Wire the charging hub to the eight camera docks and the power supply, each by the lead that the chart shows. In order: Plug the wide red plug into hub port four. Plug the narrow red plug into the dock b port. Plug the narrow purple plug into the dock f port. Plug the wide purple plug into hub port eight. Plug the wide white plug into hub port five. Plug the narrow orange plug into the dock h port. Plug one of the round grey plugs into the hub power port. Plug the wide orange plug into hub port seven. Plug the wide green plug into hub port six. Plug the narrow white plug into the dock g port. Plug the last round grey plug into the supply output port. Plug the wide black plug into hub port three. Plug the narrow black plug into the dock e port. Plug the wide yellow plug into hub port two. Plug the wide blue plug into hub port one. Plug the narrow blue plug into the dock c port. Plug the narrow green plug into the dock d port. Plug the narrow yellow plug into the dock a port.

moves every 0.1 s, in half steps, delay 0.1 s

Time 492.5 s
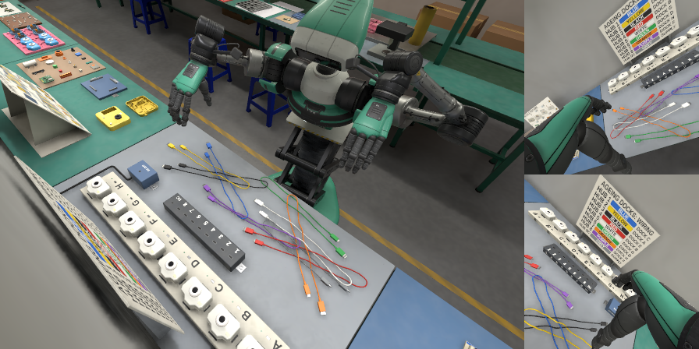C548 R455623425500600500446500416096t515488623i521606624m504606625r487607622l472604602e449621514 L560617381500600500553500585096t515512623i521394624m504394625r487393622l472396602e645614412

hold
Lm500502500
Li498500500m500519499r500511501l500502501
Li496500500m500544485r500542494l502524507
Li495500500m501554462r502563467l506554496
Lm502539457r503549448l507560467
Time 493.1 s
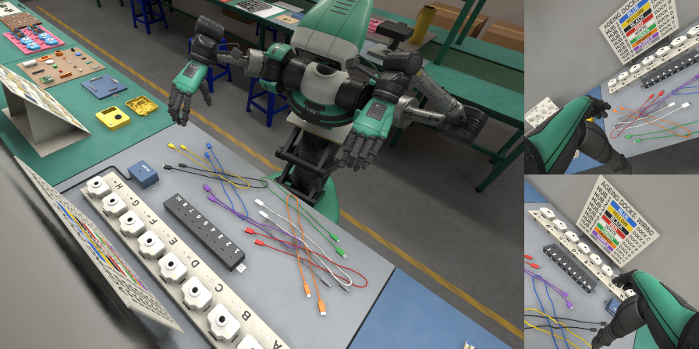C548 R455623425500600500446500416096t515488623i521606624m504606625r487607622l472604602e449621514 L560617381500600500553500585091t515512623i519394624m504418622r487412622l472404606e645614412

Li498500500m501516471l504536455
Lm501503489l501509467
Lm501501494r500500496l500499486
Lm500500495r500499495l501500495
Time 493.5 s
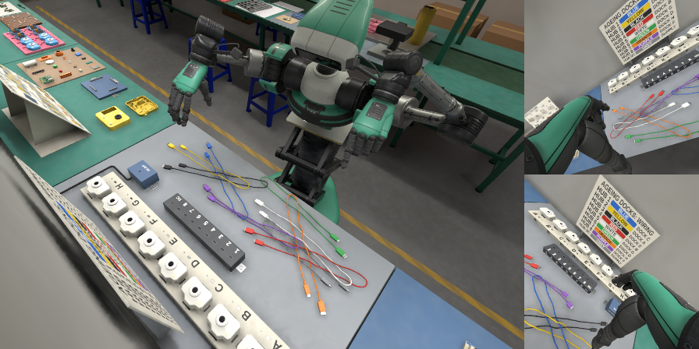C548 R455623425500600500446500416096t515488623i521606624m504606625r487607622l472604602e449621514 L560617381500600500553500585072t515512623i515395624m506456579r490461571l478462565e645614412

Rm500498500 Ll501499497
Ri498500500m500481499r500489501l500498501 Lm500500499
Ri496500500m500456485r500458494l502476507
Ri495500500m502446462r502437467l506446496
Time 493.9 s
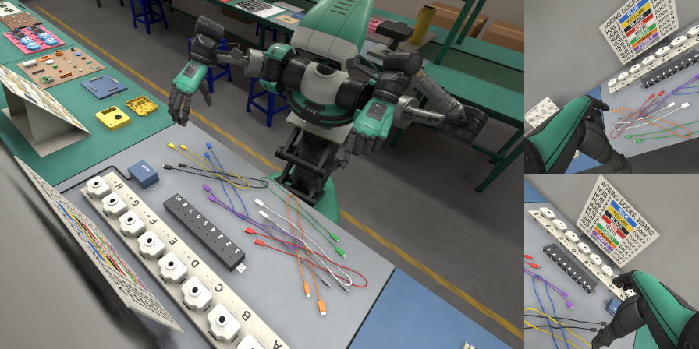C548 R455623425500600500446500416096t515488623i520606624m504592625r487598623l472602604e449621514 L560617381500600500553500585072t515512623i515394624m506457574r490460566l479461560e645614412

Rm502461457r503452448l507440467
Ri498500500m502484471l505464455
Rl501491467
Rm500499494l500501486
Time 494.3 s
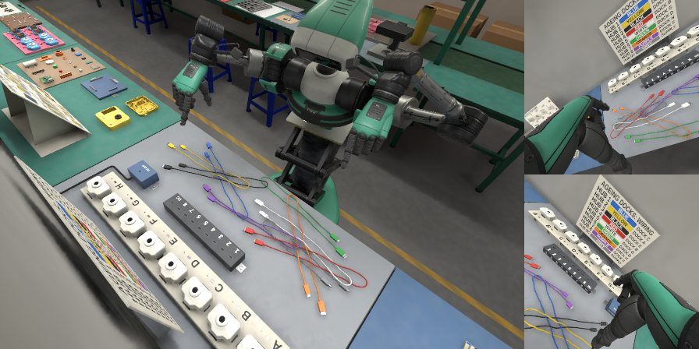C548 R455623425500600500446500416071t515488623i516604624m506544581r490540574l479537575e449621514 L560617381500600500553500585072t515512623i515394624m506457574r490460566l479461560e645614412

Rm500500495r500500498l500501496
R502492502r500500496l500501497 L502494502
R502480502r500500498e504488501 L503480503e491500492
R503462505498500502500r500500498e508472502 L503462505498500502500e486492489
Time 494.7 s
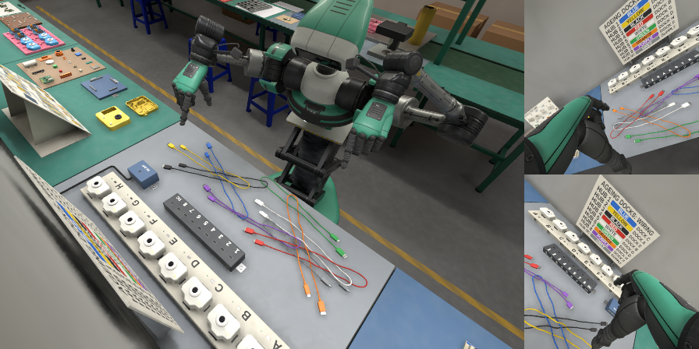C548 R455623425500600500446500416072t515488623i515606624m506543574r490540569l479539561e449621514 L560617381500600500553500585072t515512623i515394624m506457574r490460566l479461560e645614412

R503446505e511454506 L503448505e487476493
R503440505e513446505 L503442505e486466497
R502436502e516440501 L503436503e480462498
R500448500e514448501 L500448498e484466499
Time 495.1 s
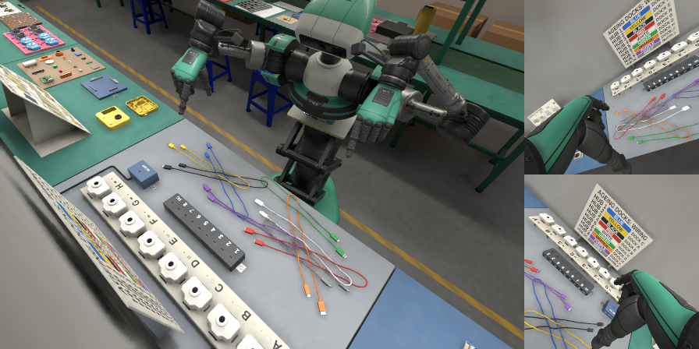C548 R456611426499600499446499416072t515488623i515606624m506543574r490540567l478539560e452610514 L561605383499600499553501585072t515512623i515394624m506457574r490460566l479461560e641608410

R498458498e511454504 L498458498e489466502
R498458498e511452506 L498458498e493464503
R500452500e511448504 L500452500e489462504
R502458502e509454506 L500458500e491466504
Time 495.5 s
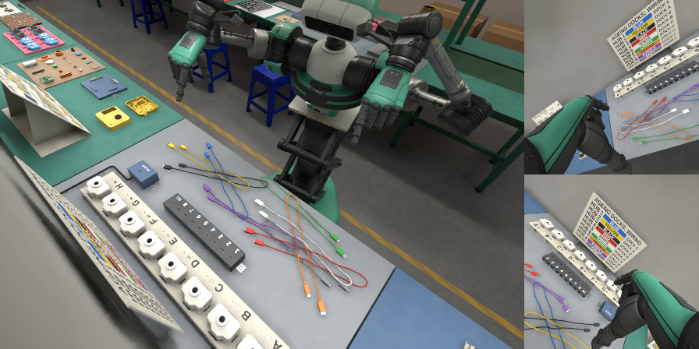C548 R456602425499600500446499416072t515488623i515606624m506543574r490540567l478539560e454599515 L561595382499600499553501585072t515512623i515394624m506457574r490460566l479461560e639601411

R500466500e507460506 L500464500e491470502
R498464498e507456504 L498462498e489470502
R499458496e510452502 L499458496e485470501
R498464498500500500500e509456504 L498466498502500498500e485474503
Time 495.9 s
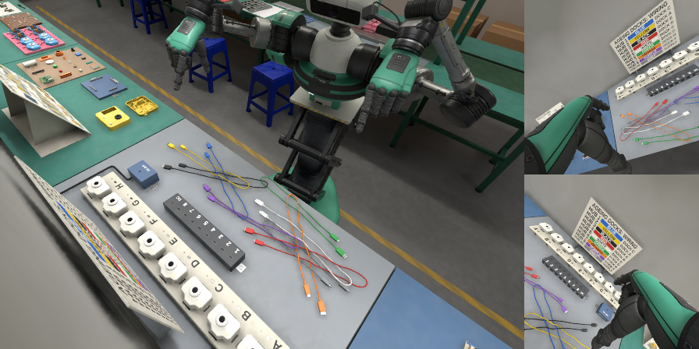C548 R456593425499600499446499416072t515488623i515606624m506543574r490540567l478539560e456591516 L561587382499600499553501585072t515512623i515394624m506457574r490460566l479461560e637595411

R498480498502500498500e505468503 L498480498e488486499
R498494498 L498494498e486504497
Le489512496
hold
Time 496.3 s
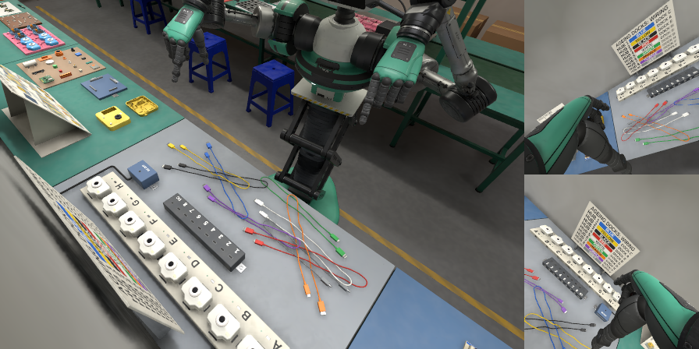C548 R456590425500600501447501416072t515488623i515606624m506543574r490540567l478539560e457586516 L561584382500600500553500585072t515512623i515394624m506457574r490460566l479461560e635594411

hold
hold
hold
R502498502
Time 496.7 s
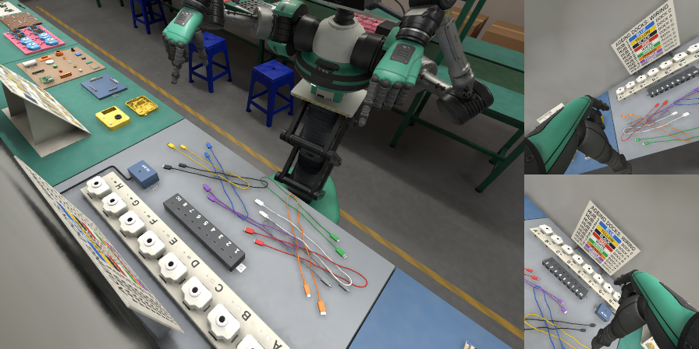C548 R455590424500600501446501416072t515488623i515606624m506543574r490540567l478539560e457587516 L560584381500600500553500585072t515512623i515394624m506457574r490460566l479461560e634595411

R507504495497500495500
R517512489494498489500
R529522480492496480500
R542530474490496469500
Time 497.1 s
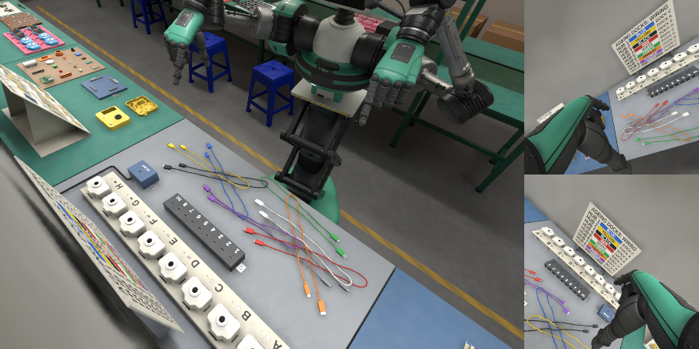C548 R458592423505600498447501415072t515488623i515606624m506543574r490540567l478539560e456589516 L560584381500600500553500585072t515512623i515394624m506457574r490460566l479461560e634595411

R558536469488496461500
R570538468486496450500e495536497
R581538466486496440500e496542499
R589532468487500428500e495548503
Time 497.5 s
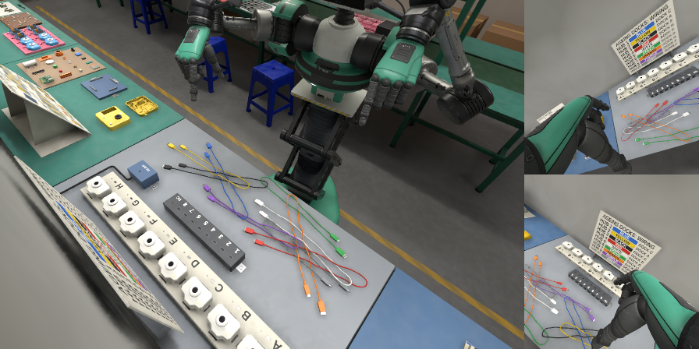C548 R469598417528595492450507413072t515488623i515606624m506543574r490540567l478539560e456594515 L560584381500600500553500585072t515512623i515394624m506457574r490460566l479461560e634595411

R596524471487504416500e495554505
R595516475492508404500
R589498478496512393500
R575484483502516384500
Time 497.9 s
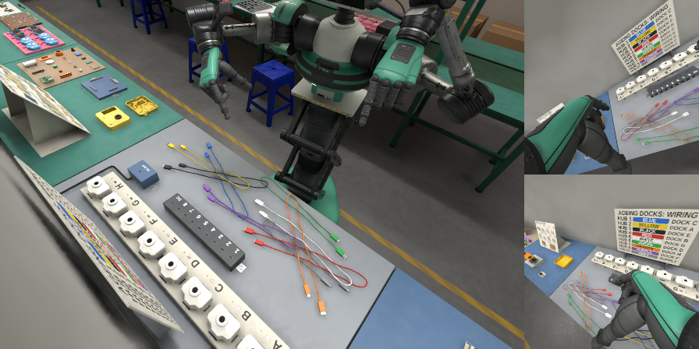C548 R489603411574566483458526413072t515488623i515606624m506543574r490540567l478539560e455604516 L561584381500600500553500585072t515512623i515394624m506457574r490460566l479461560e634595411

R552472488508520375500e504576521
R521464490517522364500e506576528
R486466489525524356500e511578533
R450480487532526351500
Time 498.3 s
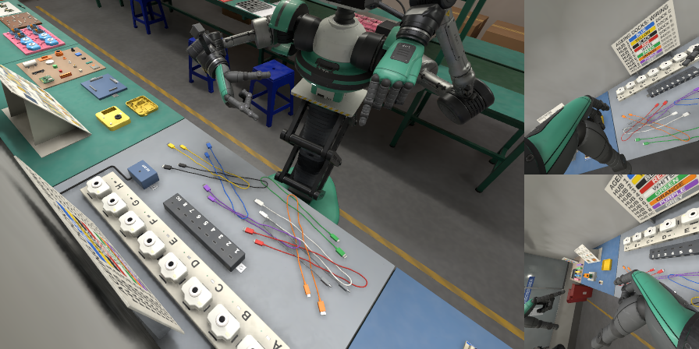C548 R501595407596491473482557420072t515488623i515606624m506543574r490540567l478539560e456619519 L560584381500600500553500585072t515512623i515394624m506457574r490460566l479461560e634594411

R415502488539526347500
R386534490544526342500
R366572496549526339500
R360614505551528337500
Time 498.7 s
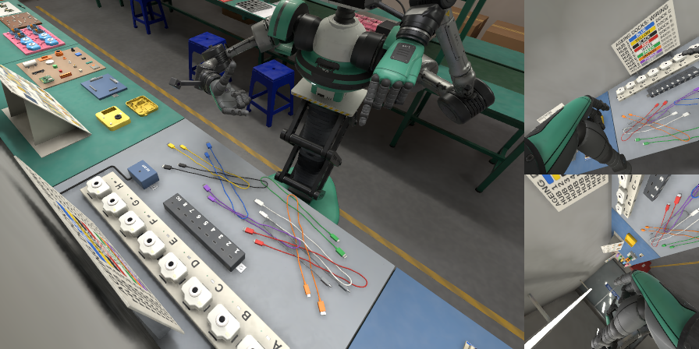C548 R481594403528423443545563437072t515488623i515606624m506543574r490540567l478539560e461638530 L560584381500600500553500585072t515512623i515394624m506457574r490460566l479461560e635594411

R361656517552530333500
R376690535553534329500
R403700551550536333500
R438680560546538344500
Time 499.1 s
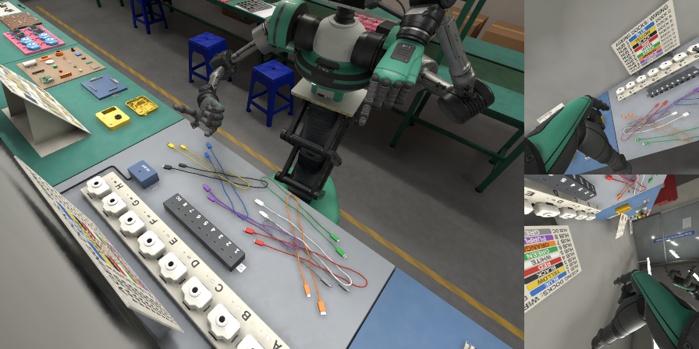C548 R454621406449459424577517439072t515488623i515606624m506543574r490540567l478539560e465646540 L560584381500600500553500585072t515512623i515394624m506457574r490460566l479461560e635594411

R470644563540538361500
R497606561534538378500
R515572556531538394500e503502515
R526546552530538408500e495492505
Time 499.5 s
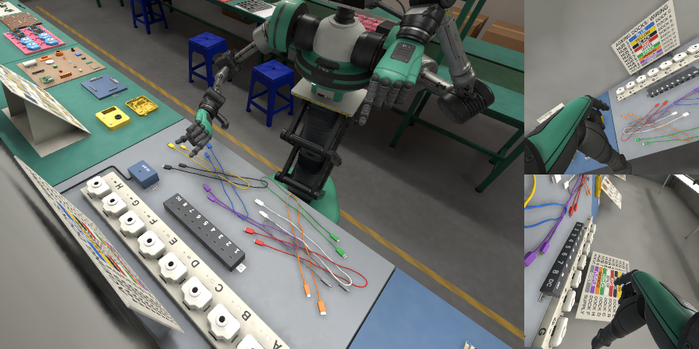C548 R445655418432544441551469419072t515488623i515606624m506543574r490540567l478539560e469650549 L560584381500600500553500585072t515512623i515394624m506457574r490460566l479461560e635594411

R532524550527538420500e488486499
R537514549525536430500e490488498
R539506549523534439500e491488496
R537498547523530448500e491488496
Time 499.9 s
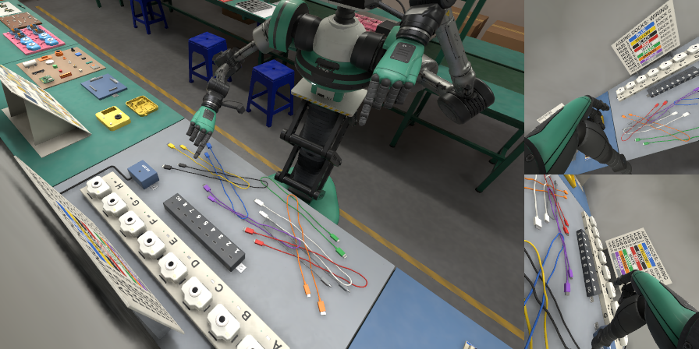C548 R453664431463588470504470405072t515488623i515606624m506543574r490540567l478539560e467648550 L560584381500600500553500585072t515512623i515394624m506457574r490460566l479461560e635594411

R536496544524528456500e489488494
R534494542522526464500e491490494
R530494539519524469500e493492496
R525492534516520475500e495492497
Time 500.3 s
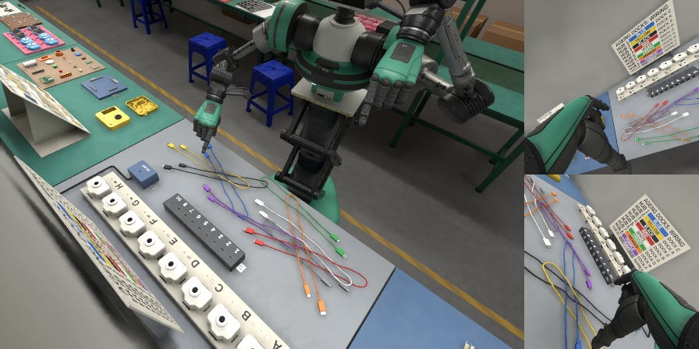C548 R460664439484598487481484403072t515488623i515606624m506543574r490540567l478539560e466646550 L560584381500600500553500585072t515512623i515394624m506457574r490460566l479461560e635594411

R518494528514516481500e495494497
R516494522511512486500e495494495
R511496517508508491500
R506498509505504495500
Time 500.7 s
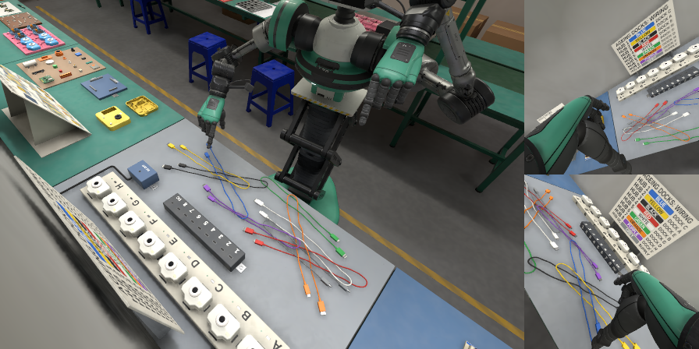C548 R465663446498600498468497405072t515488623i515606624m506543574r490540567l478539560e465645549 L560584381500600500553500585072t515512623i515394624m506457574r490460566l479461560e635594411

hold
hold
hold
B501504498
B505514493
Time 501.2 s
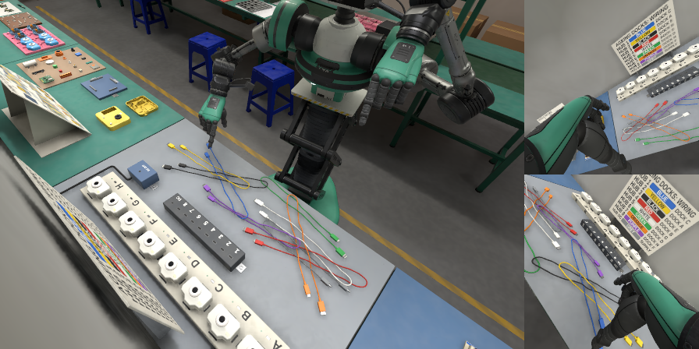C548 R466663447500600500466500406072t515488623i515606624m506543574r490540567l478539560e465645549 L560584381500600500553500585072t515512623i515394624m506457574r490460566l479461560e635594411

B511528485
B517541478
B521551473
B523557470
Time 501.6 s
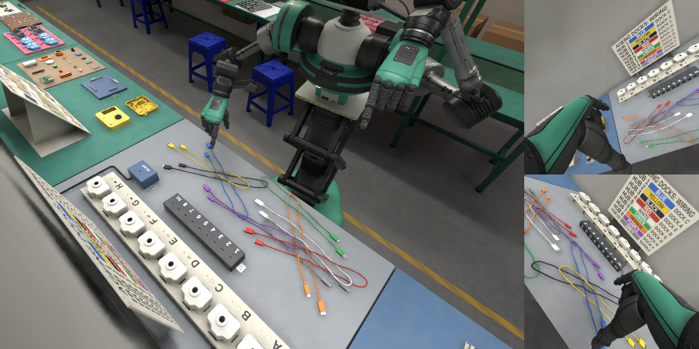C548 R469663444500600499462500407072t515488623i515606624m506543574r490540567l478539560e472645545 L561583375500600500556500583072t515512623i515394624m506457574r490460566l479461560e637594401

B524559468
B523558469
B521552472
B517542477
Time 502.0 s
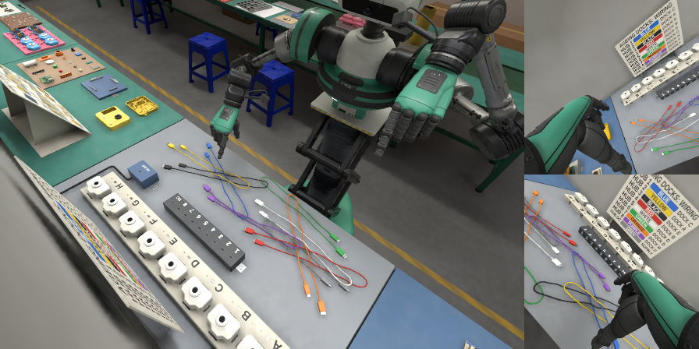C548 R478663432500600500455500411072t515488623i515606624m506543574r490540567l478539560e488645533 L564584355500600500563500578072t515512623i515394624m506457574r490460566l479461560e641594375

B512529484
B506516492
hold
hold
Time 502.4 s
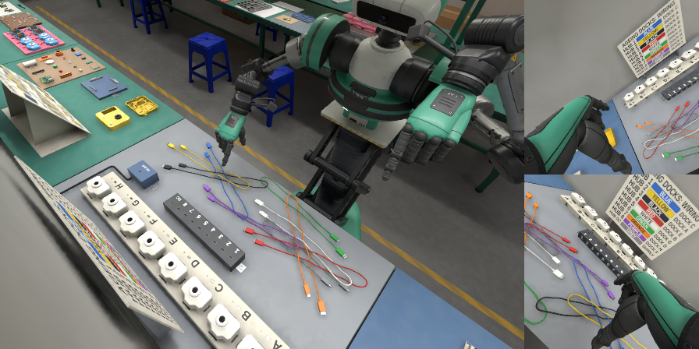C548 R482663424500600500451500413072t515488623i515606624m506543574r490540567l478539560e497645526 L564584343500600501567500575072t515512623i515394624m506457574r490460566l479461560e642594361

hold
hold
hold
R506502483500498500500t500504501i500496501 L497514497496506501500t500496501i500504501e514500501
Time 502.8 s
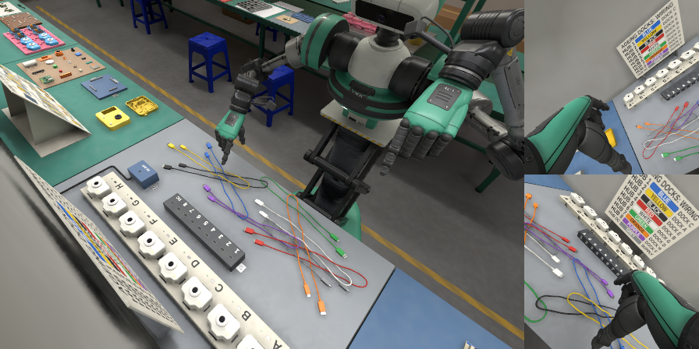C548 R482663426500600500450500413072t515488623i515606624m506543574r490540567l478539560e497645526 L564584345500600500567500575072t515512623i515394624m506457574r490460566l479461560e642594361

R509506467500496500500t500510502i500491502 L488530499489514502500t500490502i500509502e528504502
R515512438500492500500t500511501i500488501 L478560495479524502500t500488501i500512501e542524503
R521518410500490500500t500511500i500487496 L471586490471534504500t500489499i500513495e546548504
R528522387500488500500t500510495i500489491 L466606487464542505500t500491495i500511492e552562507
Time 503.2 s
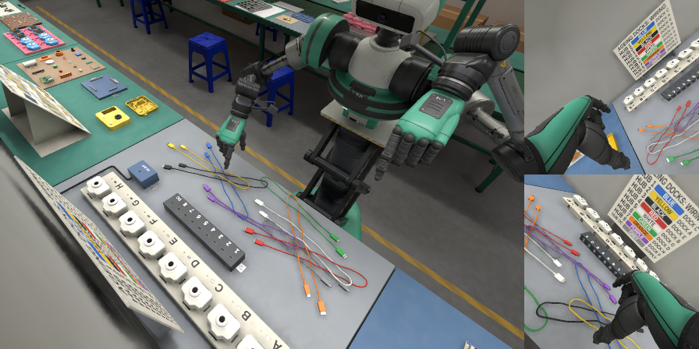C548 R484665417500600500454500411055t515499625i515593625m506543574r490540567l478539560e498647515 L561592344499600491575507566054t515501625i515407625m506457574r490460566l479461560e649599362

R532526380500486500500t500510489i500489484 L462616486462546504500t499490489i500511485
R530522380500486502500t501511484i501489487 L460618485460548506500t501488484i501511487
R529524385498486502500t500510487i501489492 L460618487460550506500t501490487i501510492
R527534391498488502500t501511493i502490498 L461614490460548506500t501488492i501510497
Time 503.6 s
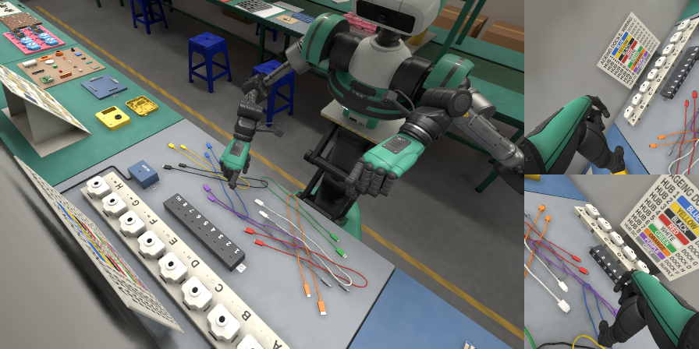C548 R489670393500600501462501408031t516514611i516577609m506543574r490540567l478539560e501650493 L553615340489594467591523535031t516486611i516423609m506457574r490460566l479461560e660610364

R528546398498490502500t501510497i501494499 L463610490462546506500t501490497i501506499
R523562411t501504499i501495500 L462612488462546506500t501490500i501505500
R517570428 L462616488462548504500t500496501i500501500
R512560452t499500500 L462614488462546504500t500501499i501505498m500500499r500500499l500500499e505528507
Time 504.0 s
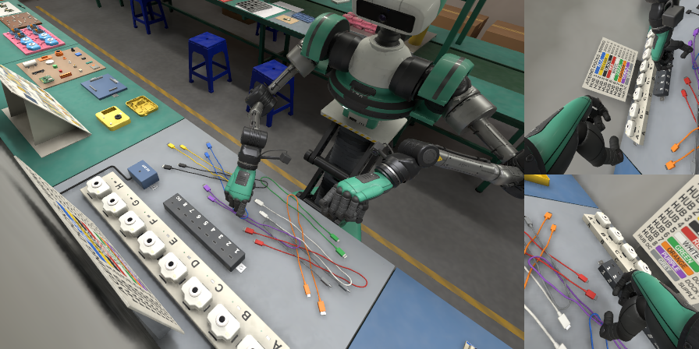C548 R494678376500600501467501405017t517523607i517568607m506543574r490540567l478539560e505649481 L546634338474584452595530502016t517475606i517431608m506457574r490460566l479461560e664616367

R508540471t500502500 L465602491466542505500t500504500i500502500m500499500r499500500l500501500e495522503
R503522486498500500500t500503500 L473576492472532504500t500499500i500502501m500499500r500500501l500500501
R501508496t500501499i500499499r500500499 L483550494483522504500t500497500r500500501l500500501
Rt500503499i500496499m500500498r500501498l501500498 L493524496491510502500t500498499i500502499m500501500
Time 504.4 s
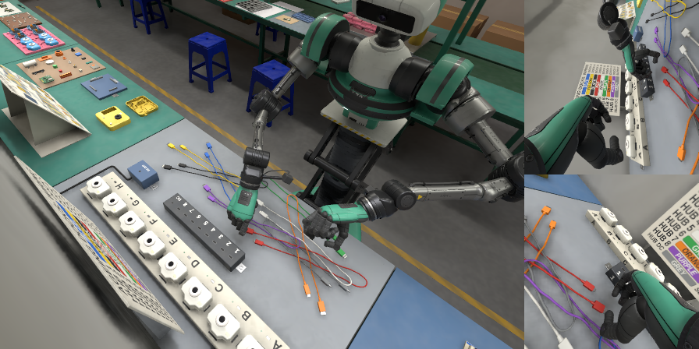C548 R496687368500600501467501405015t517525607i518567608m506543574r490540567l478539560e509650475 L538654336458571444590529469015t517475607i517434608m506456574r490460566l479461560e664620368

Rt500502500i499500500m500500501r500501500l501500500 L498508500t501491496i502510495m500501498r500500497l500500498
Rm500500501 Lt500499500i500501500m500501500r500500499l500500499
Rr500500501l500500501 Lt500498500i500501500
Ri500501500 Lt500503502i499495502m500499501r500500501l500500501
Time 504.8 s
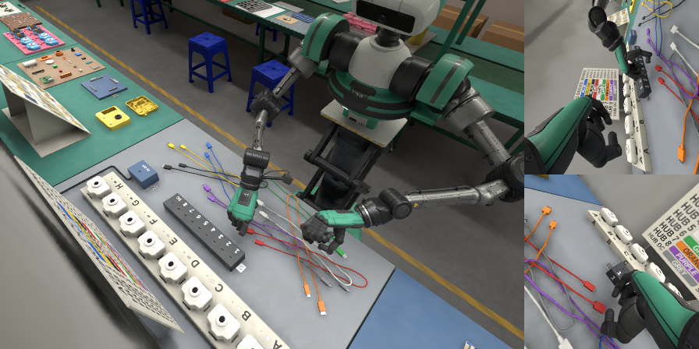C548 R496687368500600500468500405012t517527606i517566607m506543574r490541566l479539559e509650475 L537657336454568443589529464005t518468604i519440605m506457573r490460565l479461559e663621368

L500500500
R500502500
R498512502
R498524502
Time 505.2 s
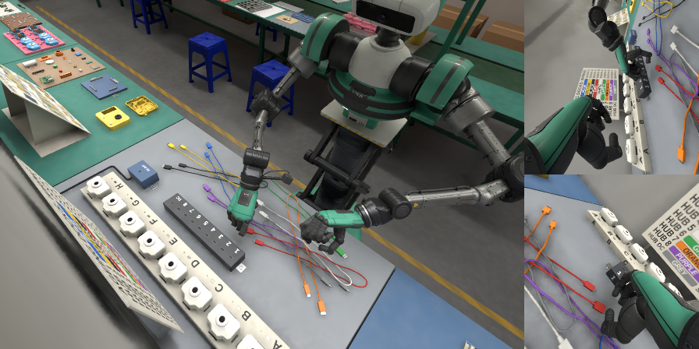C548 R496688368500600500467500405013t517527606i517567608m506543574r490541566l479539560e509650475 L537657335454568443589529464010t517471606i518435607m506456574r490460566l478461560e663621368

R495534503
R497538503
R497534503
R500526502
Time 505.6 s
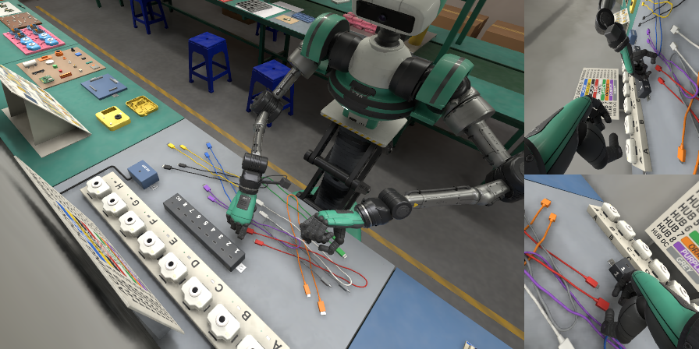C548 R495693369500600500467500405013t517527606i517567608m506543574r490541566l479539560e510652476 L537657335454568443589529464011t517471606i518435607m506456574r490460566l478461560e663621368

R500518500
R500514500
hold
hold
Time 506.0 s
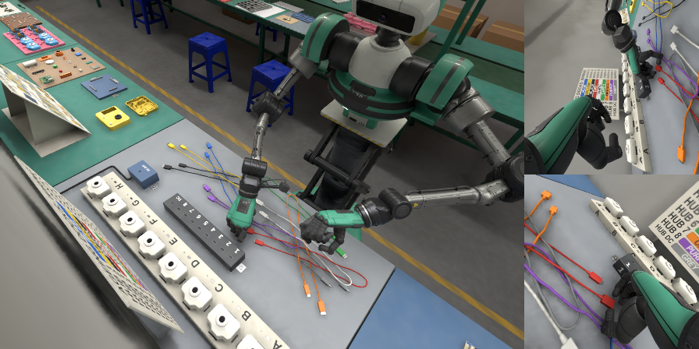C548 R495697369500600500468500405013t517527606i518567607m506543574r490541566l479539560e511653476 L537657336454568443589529464011t517471606i518435607m506456574r490460566l478461560e663621368

R500506500t501499500
Ri500501501
hold
Rt501504500i500496501
hold
Ri500496501
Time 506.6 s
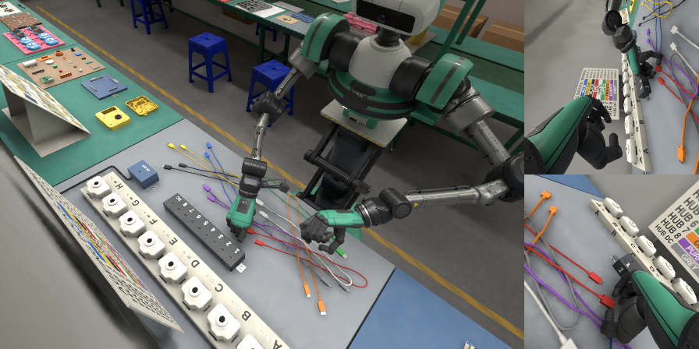C548 R495697369500600500468500405010t517529606i518564607m506543574r490541566l479539560e511653476 L537657336454568443589529464011t517471606i518435607m506456574r490460566l478461560e663621368

Rt500503500i500496501
Ri500496501
Rt500503500i500496500
Rt500503500i500496500
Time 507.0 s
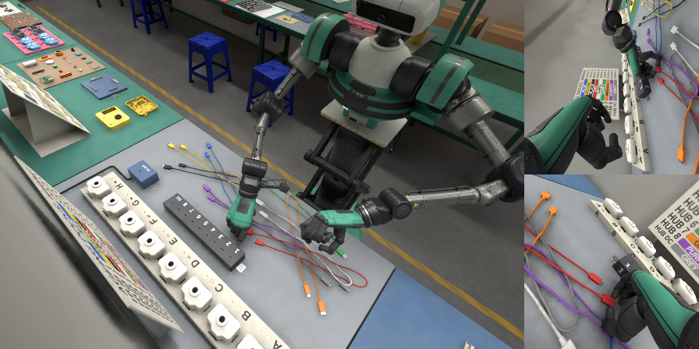C548 R495697368500600499468499405005t517532606i518561607m506543574r490541566l479539560e511653476 L537657336454568443589529464011t517471606i518435607m506456574r490460566l478461560e663621368

Rt500499500i500499500
Rt500501499i500497499m500500499r500500499l500500499
Rt501504498i501495498m500500497r500500497l500500497
Rt501506498i501494498m500500497
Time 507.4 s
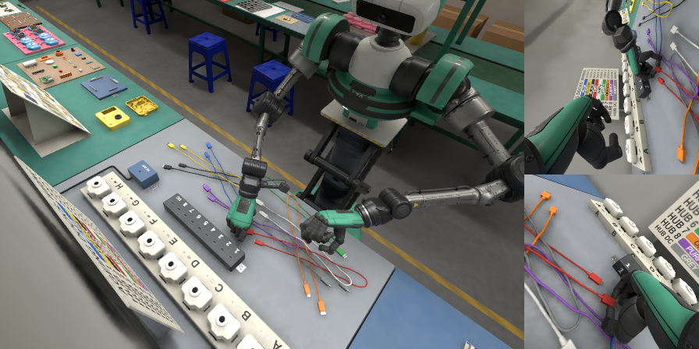C548 R495697368500600499468499405004t518532606i518560607m506543573r490540565l479539558e511653476 L537657336454568443589529464011t517471606i518435607m506456574r490460566l478461560e663621368

Rm500500497r500500497l501500497
Ri501494498m500500497r500500497
Rt500505498m500500497l501501498
Rm500500497r500500497l500500498
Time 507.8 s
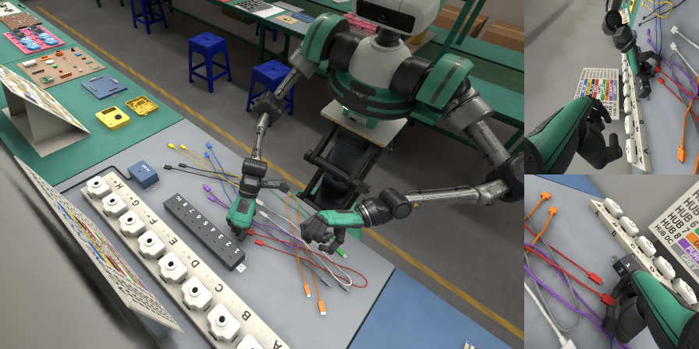C548 R495697368500600499468499405004t518533606i518560607m506543569r490540562l479539556e511653476 L537657336454568443589529464011t517471606i518435607m506456574r490460566l478461560e663621368

Rm500500497l500500498
Rm500500497r500500497l500500498
Rt500507497i501492497l500501498
R501500504t501513494i502487494m500501498r499501499
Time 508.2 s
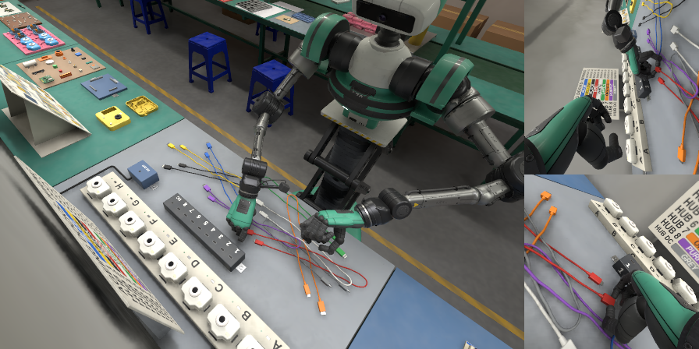C548 R495697368500600499468499405004t518533606i518560607m506543565r491540559l479540553e511653476 L537657336454568443589529464011t517471606i518435607m506456574r490460566l478461560e663621368

R501492504t502517491i504483491r499501499l500501499
R501474504497498495500t502517490i504483490m500501499l500501499
R501456504492496490500t502518489i504482489m500501499r500501499
R504446509484492478500r500501499
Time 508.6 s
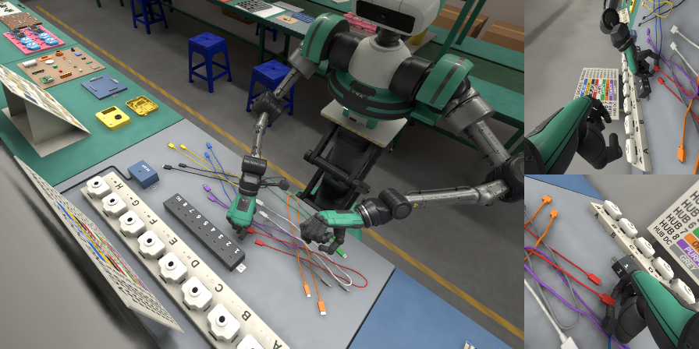C548 R495694369502600498468499405004t518533606i518560608m506545564r490541557l478541551e511653477 L537657335454568443589529464011t517471606i518435607m506456574r490460566l478461560e663621368

R509446514478488467500r500501499 L500498502
R510454521472486459500 L496498509
R513464523468486456500 L488496520
R515474526467484454500 L474494544
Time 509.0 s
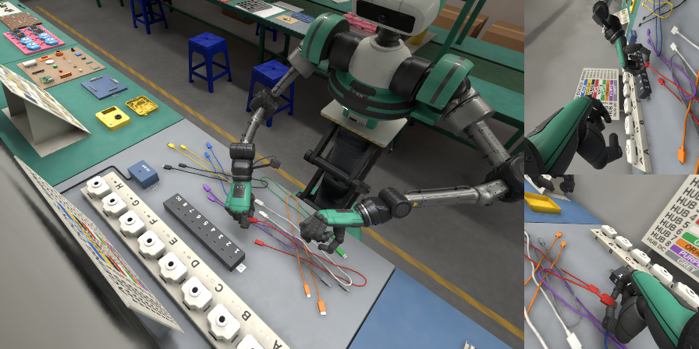C548 R498684371524596484475490404004t518533606i518560608m506545563r490542556l478542551e508654483 L537657337454568443589529464011t517471606i518435607m506456574r490460566l478461560e663621368

R515478526467484454500 L462488565
R515482526469486454500 L453488586
R515484526468486456500 L449484593
R515484526469486454500 L444484599
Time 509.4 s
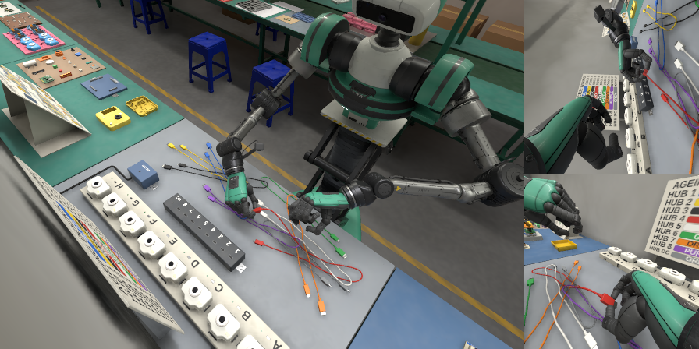C548 R502680376553578469480476405004t518533606i518560608m506545563r490542556l478542551e510658491 L529655350454568443588529463011t517471606i518435607m506456574r490460566l478461560e658627368

R515482524469484454500 L441484602
R517482526467484454500 L441484604
R517482526467484454500 L443486602
R517486524468486456500 L452498590
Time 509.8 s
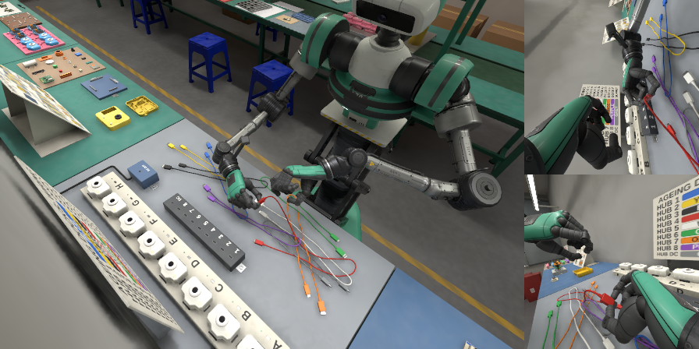C548 R506675381577550461480461410004t518533606i518560608m506545563r490542556l478542551e516663491 L517651371454568443588529463011t517471606i518435607m506456574r490460566l478461560e644636369

R516484520471486461500e515508485 L462512574
R513490515480490471500e504502493 L475528548e466524515
R508492512488492481500e497498495 L484538529
R503494507494496489500e499498496 L493532515
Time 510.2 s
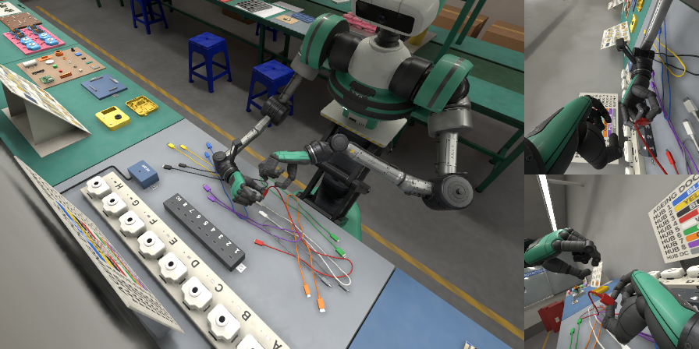C548 R509672384589524461476451416004t518533606i518560608m506545563r490542556l478542551e520665489 L510654384454568443589528463011t517471606i518435607m506456574r490460566l478461560e632643372

R502498502 L496524509
L499510504
hold
hold
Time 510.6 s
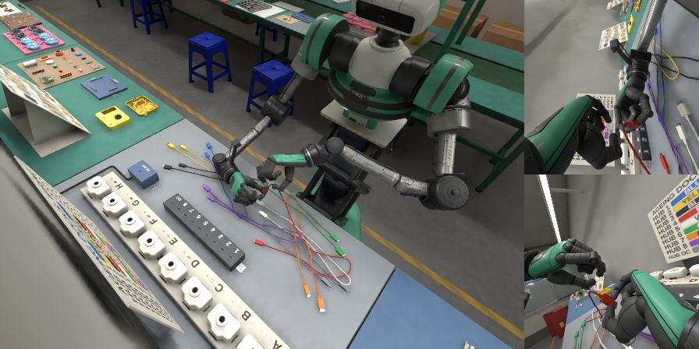C548 R510671385590520462476451416004t518533606i518560608m506545563r490542556l478542551e520665489 L510659386454568443588529463011t517471606i518435607m506456574r490460566l478461560e631645374

hold
hold
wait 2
L498508502500500502500
L497518503502500502500
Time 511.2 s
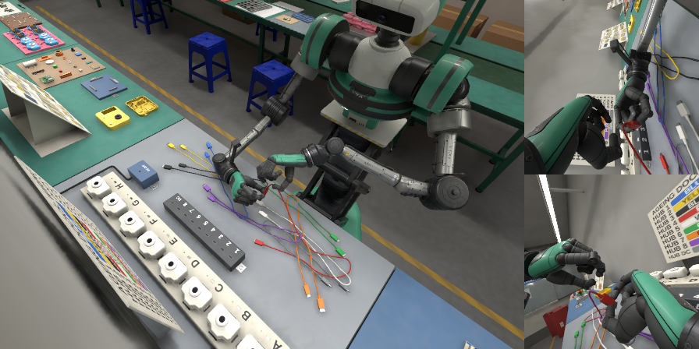C548 R510671385590520462476451416004t518533606i518560608m506545563r490542556l478542551e520665489 L510659386454568443588529463011t517471606i518435607m506456574r490460566l478461560e632645374

L496530507503500505500
L494536509505498505500
L494536507
L495528505502500502500
